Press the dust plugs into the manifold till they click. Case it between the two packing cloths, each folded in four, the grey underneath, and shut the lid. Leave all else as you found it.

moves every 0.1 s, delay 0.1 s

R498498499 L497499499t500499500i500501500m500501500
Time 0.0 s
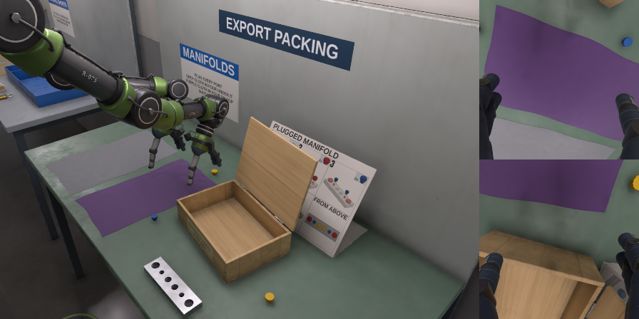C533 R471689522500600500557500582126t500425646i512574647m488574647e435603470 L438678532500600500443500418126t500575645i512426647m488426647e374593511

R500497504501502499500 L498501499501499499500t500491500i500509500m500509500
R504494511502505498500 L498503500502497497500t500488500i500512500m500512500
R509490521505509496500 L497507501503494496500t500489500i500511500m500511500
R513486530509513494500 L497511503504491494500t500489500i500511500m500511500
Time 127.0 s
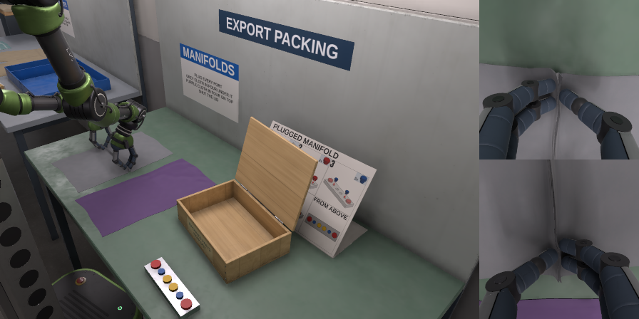C533 R386716572500600500575500566001t500491646i512508647m488509647e386619508 L350716612500600500575500566001t500508646i512488647m488491647e288624539

Rt500500499m500494500 Lt500500499i500506500m500506500
Rt500500499i500498499m500493499 Lm500506500
Rm500493499 Li500506499m500502499
R499501497t500510496i500492496m500494496 L499501499i500506499m500500499
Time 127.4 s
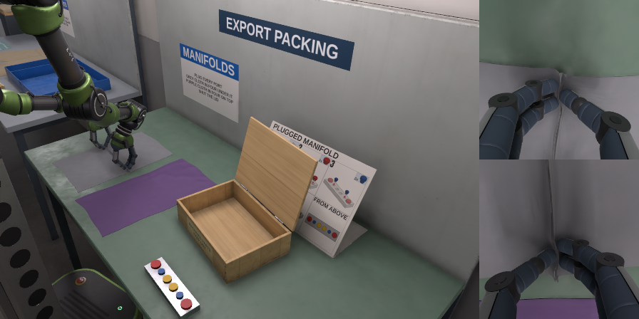C533 R386716572500600500575500566000t500488646i512506647m488505647e386619509 L350716612500600500575500566000t500510646i512492647m488495647e288624539

R499497497t500518491i500485493m500488493 L499498499t500499499i500506499
R499490497t500525486i500480490m500482490 L499490499t500492496i500506497m500507497
R500480498 L499480499t500484492i500512494m500514494
R500477498t500524487 L499476499t500477487i500517490m500520490
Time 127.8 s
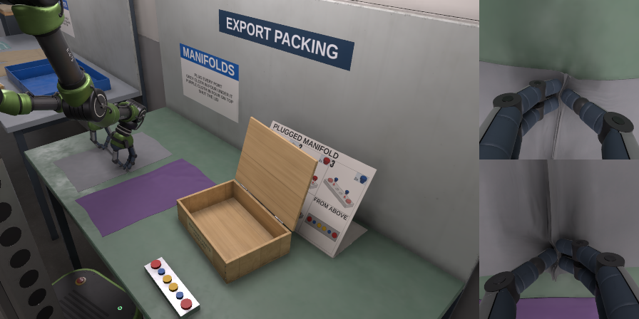C533 R386714571500600500575500566000t500490645i512505647m488506647e386620506 L350715612500600500575500566000t500510645i512495647m488495646e287624538

R500483497 L499482499
R500491497
Li500516492
hold
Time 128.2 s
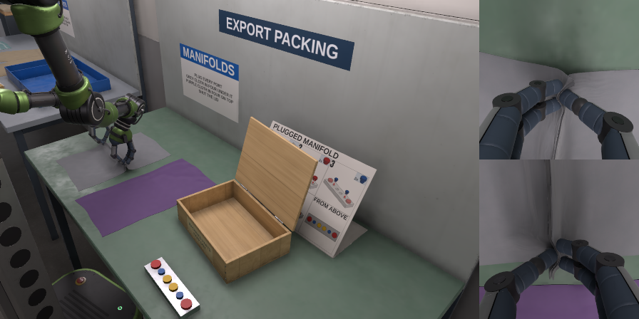C533 R386709571500600500575500566000t500490645i512505647m488506647e386621504 L349709612500600500575500566000t500509644i512495646m488496646e286624536

hold
R502486501502500499500 L502486502
R505472503504501498500 L504471505501501500500
R511457507509503495500 L511456510502502499500
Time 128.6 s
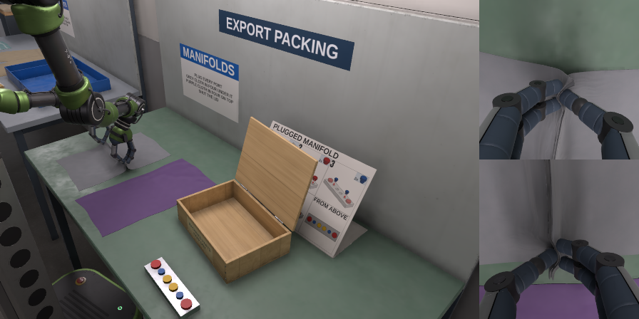C533 R386708572500600500575500566000t500490645i512505647m488506647e385621503 L350709612500600500575500566000t500509644i512495646m488496646e286624536

R516449512513505493500 L516448515502503499500
R521445516517506492500 L521443519502504498500
R523443518519507491500 L523442521502504498500
R524443519520507491500 L525441522502504498500
